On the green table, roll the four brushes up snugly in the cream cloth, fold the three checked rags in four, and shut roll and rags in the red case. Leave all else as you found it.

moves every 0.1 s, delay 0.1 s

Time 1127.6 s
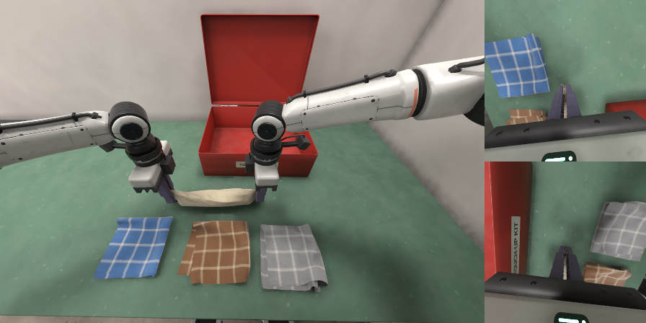C546 R514612321500600500501500400007e580519299 L448611320500600500497500600007e384539279 E500546

R507477501 L507477502501500500500
R511474503 L510474504
R513474504501500500500 L513474504501501500500
R513474504502500500500 L513474505
R512474503 L513474504501500500500
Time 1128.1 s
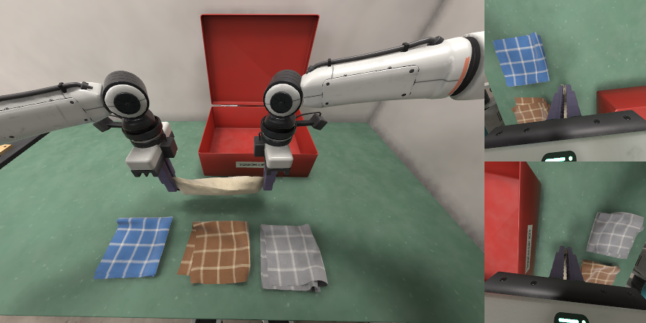C546 R519598322500600502502502400007e585512295 L453598321500600502498498600007e387534282 E500546

R513474504501501500500e511487490 L513474505502500500500e510485507
R515477508502501500500e511488490 L515477509502501500500
R517480512e511492491 L516480513502501500500
R518481514502500499500 L517482515502500500500
R517481514502501499500 L518481515503500500500
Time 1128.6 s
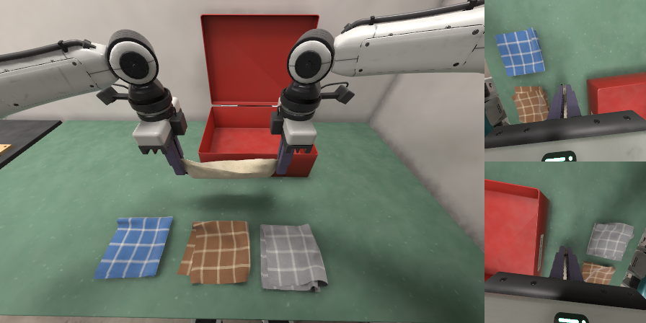C546 R527585327500600505501505400007e592506290 L461585326500600505499495600007e394527287 E500546

R518481514503501500500 L518481515
R518483514503500500500 L517482516503501500500
R516488519503500500500 L515487520504501500500
R513492523503501500500 L513492524504500500500
R512494525504501499500 L513495527504500499500
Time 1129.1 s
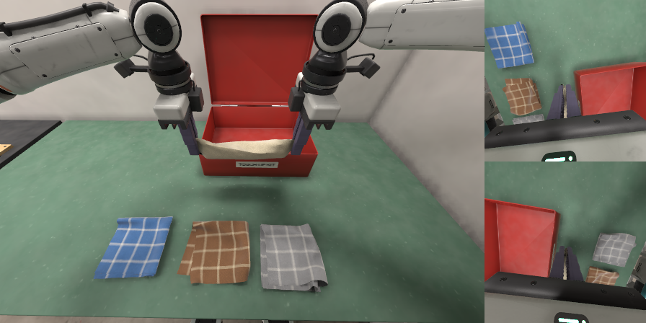C546 R536577336500599510500510401007e597505286 L470576336500599510500490599007e404523293 E500546

R513494526504501499500e500499500 L513495527504501499500
R513494525504501500500e500499500 L512494526504501500500
R512495525504500500500e499501501 L512494526505500500500
R509498526504500500500e497503503 L509497527505500500500
R506501526504500500500e494503505 L506501527504500500500
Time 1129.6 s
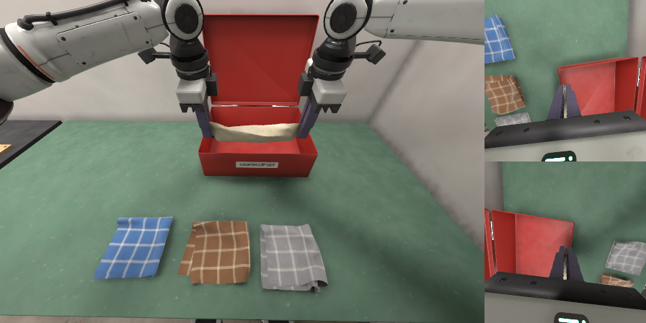C546 R543574350501599517499517401007e597505287 L477574351500598517500483598007e414521297 E500546

R504502526504501500500 L504502527503500500500
R504501526503501500500 L504502527504501500500
R505501526503500500500 L504502526504501500500
R504503525504500500500 L504503526504500500500
R503507524504500500500 L503507525e514500502
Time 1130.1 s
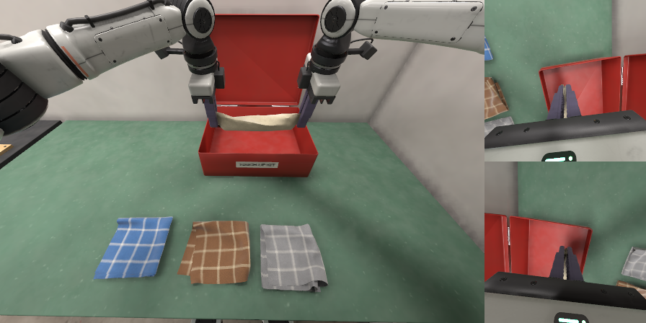C546 R545575364501597522498522403007e593508290 L479575365500597523501477597007e423522300 E500546

R502511523503500499500 L502512523503500500500e513503503
R501514523503500499500 L501513523503500500500
R501513521503500500500 L501513521503500499500
R501508513 L501507513
L500502504
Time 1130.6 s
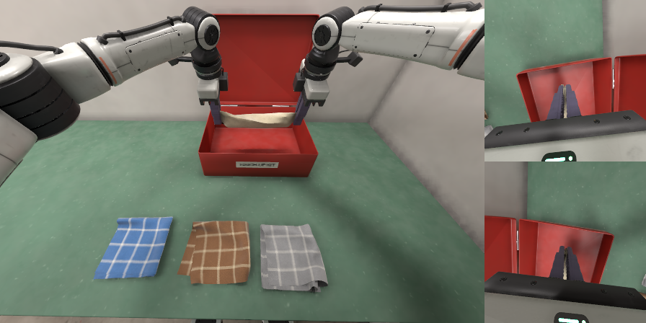C546 R546581376501596527498527404007e587514295 L480581377501596527501473596007e431525301 E500546

hold
L500500500
hold
hold
R500500500
hold
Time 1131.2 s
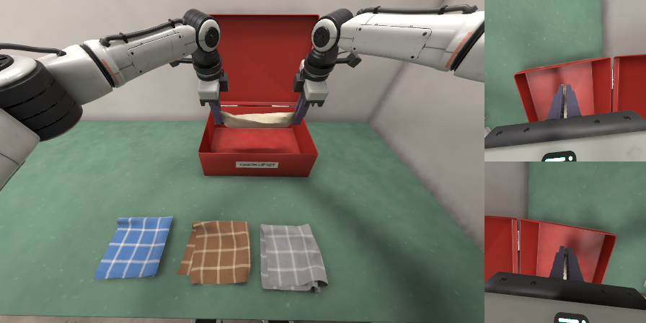C546 R546581377501596528498528404007e587514295 L480581378501596528501472596007e432526302 E500546

R500502501 L500502501
R500513506501500500500 L500513506501500500500
R500525510502500500500e497510504 L501525510502500501500
R500532512502500501500e496512505 L501531512503501501500
R501531513503500501500e497515505 L501531513503501500500
R501529510503500500500 L501530510503500500500
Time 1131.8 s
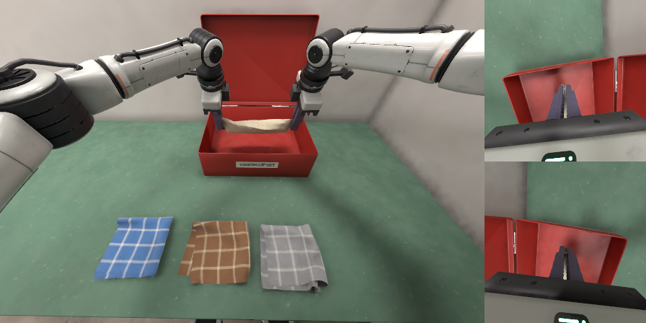C546 R546591380501596529498529404007e585518297 L480590381500595530502470595007e433530302 E500546

R500528508503500500500 L501528508503500500500
R500528508503500500500 L501527507503500500500
R501527508503500500500 L500527508503500500500
R501522508503500500500 L500522508503500500500
R500516508504500500500 L500516508503500500500
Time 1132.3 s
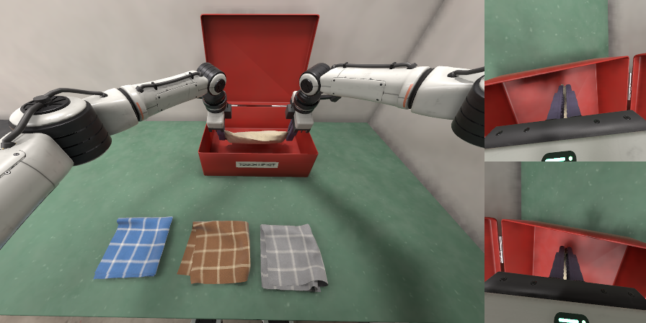C546 R547606385500594534498534406007e584527299 L480606386500594535502465594007e435539303 E500546

R500512508504501500500 L500513508504500500500
R500512508503500500500 L500512509503500500500
R500509510503500500500 L500509510503500500500
R500505511504500500500 L501504511504500500500
R500502511504500500500 L500503511504500499500
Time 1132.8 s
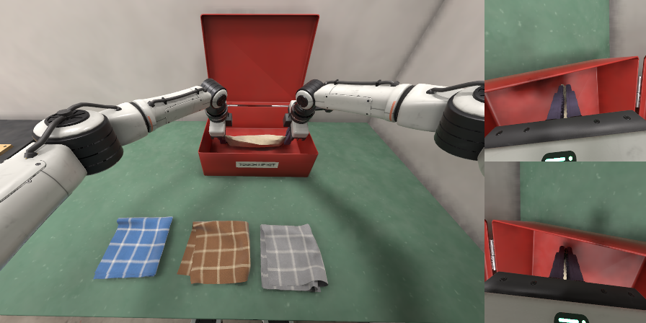C546 R547614390501592540498540408007e582532300 L480613391500592540502460592007e438544303 E500546

R501502511503500500500e493501502 L500503511504500499500
R501502511503500500500 L500503511504500500500
R500502512504500500500 L500502512504500500500
R500502510504500500500 L501501511503500500500
R500502509503500500500 L500501510502500500500
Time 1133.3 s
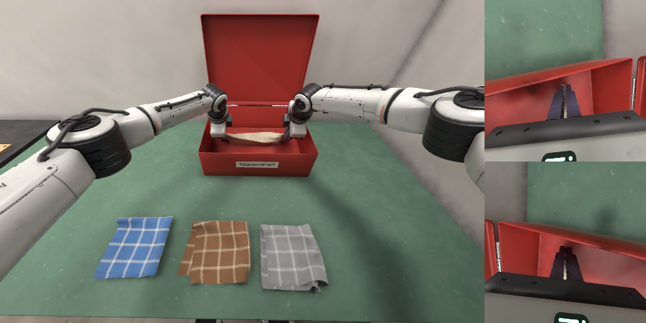C546 R547615396501589546498546411006e579534301 L481615397501589546502454589007e441546303 E500546

R501501509502500500500 L500501509502500500500
R500501509502500500500 L501501509503500500500
R500501509503500500500 L501501509503500500500
R500501509503500500500 L500501509503500500500
R500501509502500500500 L500501509503500500500
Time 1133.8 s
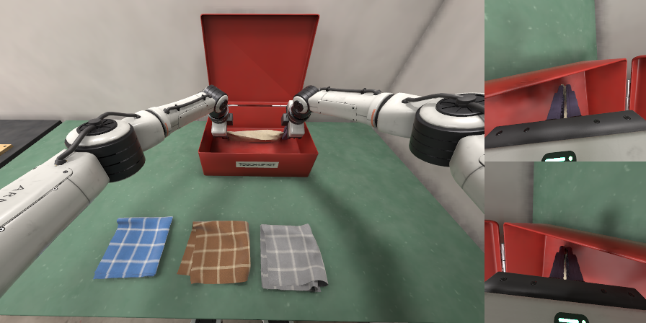C546 R547616401501587550498550413006e577537302 L481615403501587550502450587007e447547302 E500546

R500501509502500500500 L501501509
hold
R501500502 L500500502501500500500
L499500501
hold
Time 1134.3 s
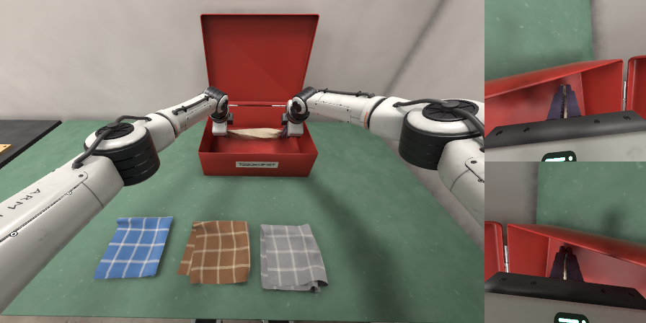C546 R547616405500585552498552415006e574539302 L481616406501585553502447585007e452548301 E500546

hold
hold
hold
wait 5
R500499500500500499504 L500499500499500500503
R500499500500500499514 L500498500499500500513
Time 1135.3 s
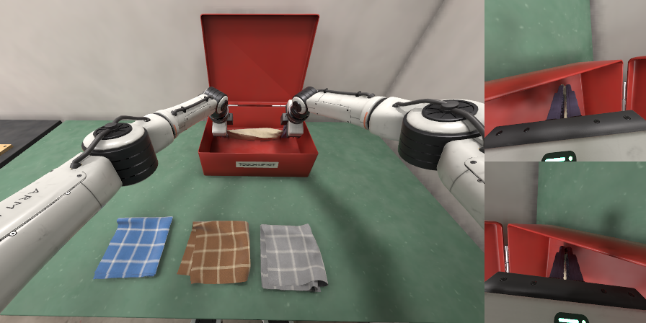C546 R547616405501585552498552415006e574539302 L481616406501585553502447585007e452548301 E500546

R499499500 L501498499
R499498499500500500522 L500498499500499500517
hold
R501498500500500500509 L500498500500500500508
R501498500
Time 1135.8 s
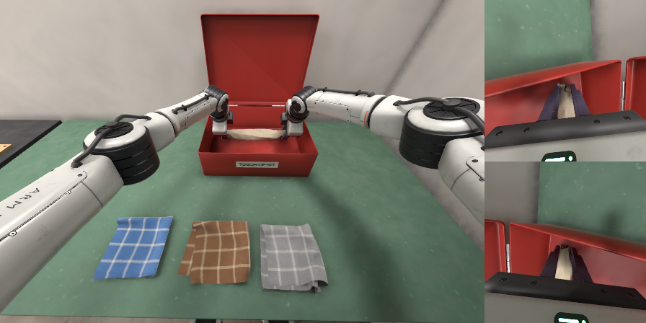C546 R547615404501585552499552415036e574538302 L481615406501585552501448585035e453548301 E500546

R500498500 L500498500
hold
hold
R500499500 L500500500
hold
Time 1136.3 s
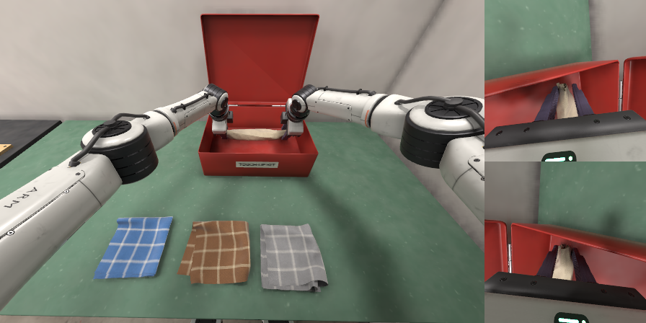C546 R547615404501585552499552415036e574538302 L481614406501585552501448585036e452547301 E500546

hold
hold
R500498499500501500506 L500497499500500500506
R500495498500501500512 L500495497500500500512
R500493497 L499493497
R501493496500500500514 L499493496500500500506e485492501
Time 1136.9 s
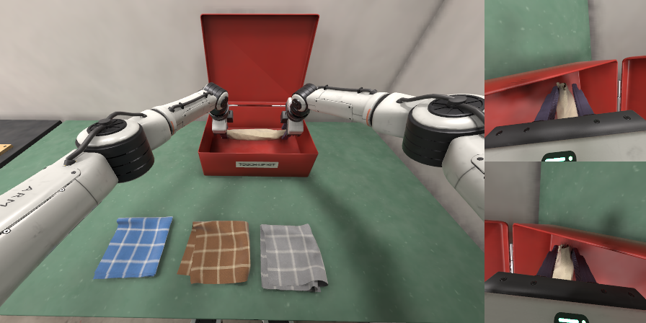C546 R547613404502585552498552415036e575537302 L481613405501585552501448585044e450546302 E500546

R500490493 L499489493
R500484490 L499484490
R500481488 L499482488
R499481488500500500503 L500481488500501500503
R499480486498500500500e510480494 L500480486498501500500
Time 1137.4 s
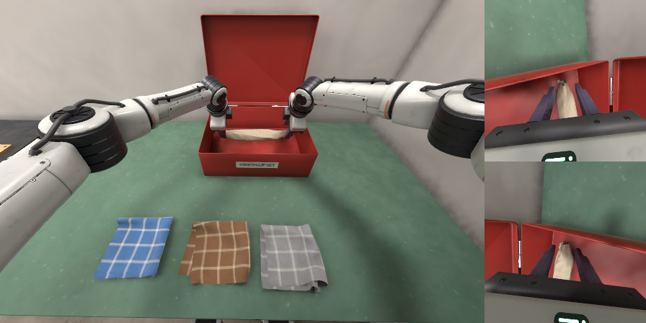C546 R547608400502585553498553415050e581530300 L481607402501585552501448585050e439541303 E500546

R500477484497500500500 L499477484497500500500
R499475483496499500500 L500475483496500500500
R499476482496500501500 L499475483496500500500
R499476483496500501500 L500476482496500500500e489482497
R499476481496500500504 L498477481496500500504
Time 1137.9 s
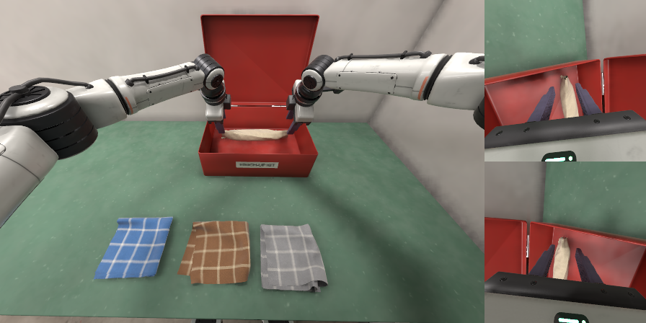C546 R546594391501587549498549413053e587520297 L480593392501587549502451587053e431534302 E500546

R498478473494500500500 L493479475494500500500
R499482465493500500505 L487482468493500500505
R498483462493500500500e513482487 L485484464493500500500
R498483461493500500500e511482487 L485484464492500500500
R498484461492500500500e510485488 L484484464492500500500
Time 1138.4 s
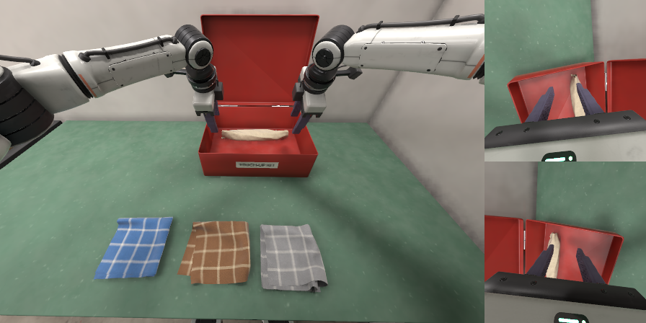C546 R546583375501592540498540408058e593512291 L476582377501592540502460592058e420526299 E500546

R498485461492500500506 L485485464492500500506
R497492462493500500500 L483492464493500500500e476493489
R495500463494500500504 L481500464494499501504e475496488
R495504464494500500500 L480504465494499501500e475499487
R495504464494500500504 L480504465494500500504
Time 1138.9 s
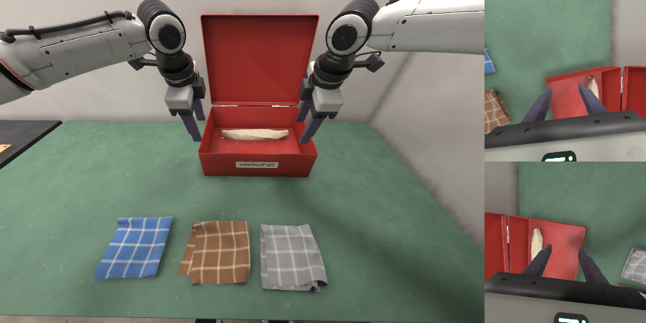C546 R544577354501596529498529404068e600505285 L467577357501596529502471596068e406522294 E500546

R495504464494500500500 L480504465494500500500
R495504464494500500504e507496493 L480504464494499500504
R495504464494500501500e506495493 L480504464494499500500
R495503464494500500504 L480504465494499500504
R495504463494500500500 L481504465494500500500
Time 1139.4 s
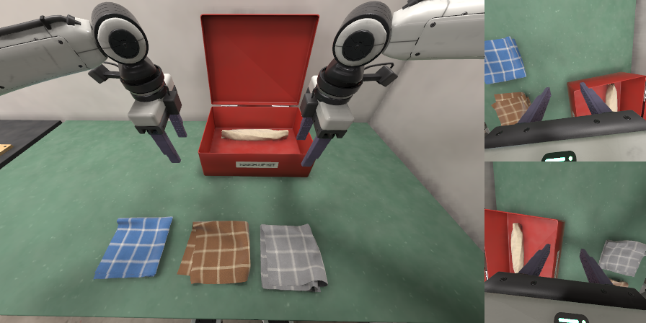C546 R542579334500598519498519402076e604503281 L456579338500598520501480598076e392523285 E500546

R494504464495500500500 L481505465494500500500
R494508466495500500500 L481508466494499500500
R493512468496500500505e501499498 L482512469495499500505
R493515470496500500500e500499499 L483514470496500501500e482505481
R493514470496500500500e499500501 L483514470496500501500e483504479
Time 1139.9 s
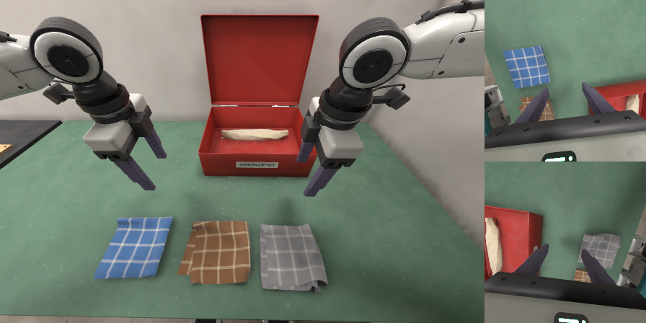C546 R538583315501599511498511401085e606503279 L445582319501599511500489599085e381526274 E500546

R493514469496500500500e499501502 L483514470496499500500
R492514469496500501505e498502503 L483514469496499500505
R493514469496500500500e497502504 L483514469496499500500
R493515470496499500500e496502505 L484515471496500500500
R494518474497499500500e495503506 L488518475496500500500
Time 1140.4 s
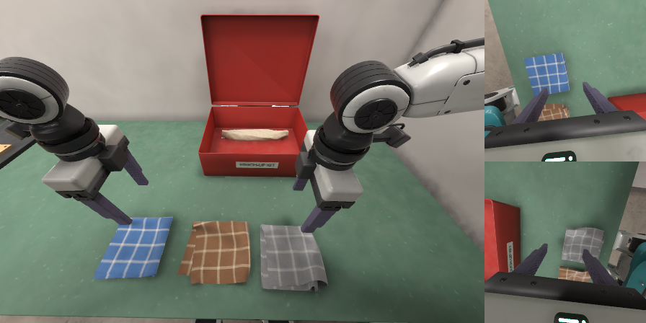C546 R535590298501600504497504400090e605503280 L436590303500600504498496600090e372530261 E500546

R495521478498500500500e494505508 L492521480
R495523480e493506509 L493523483
R495521482498500501500e491507509 L494521484499500500500
R497512489 L496512490
hold
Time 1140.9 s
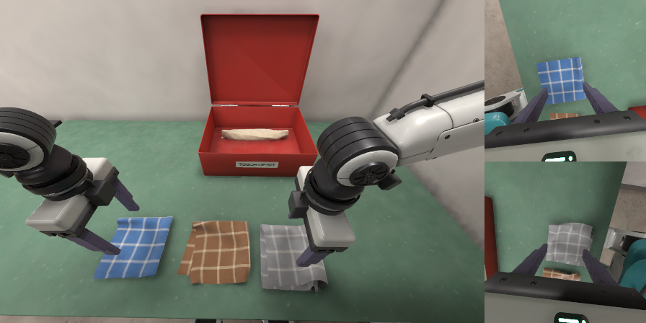C546 R532601286501600501498501400090e601506284 L431601291500600501498499600090e367534251 E500546

R500500500 L500500500
L500500500
L500502500499500500497
R500500500 L501510498499500500497
L503518497
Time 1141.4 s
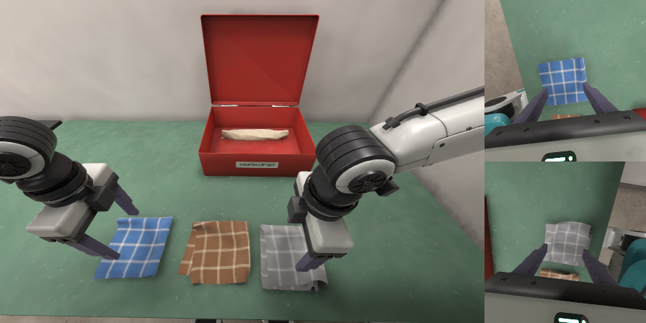C546 R531602285500600500498500400090e601506285 L431603290500600500498500600090e367535250 E500546

L503522497
L503522497
L502518498500501500500
L501513499
L500511500
